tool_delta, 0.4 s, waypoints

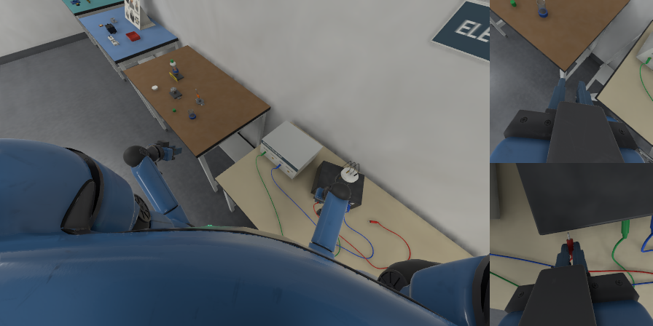R 380 824 240, 7 99 15, 91 0 -42, 10. L -324 643 429, 20 75 63, 95 0 -30, 24. Base. Camera 882, 0 87 49, 100 0 0

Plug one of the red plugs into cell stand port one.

R501500505500501500490 L500500500 B500500500
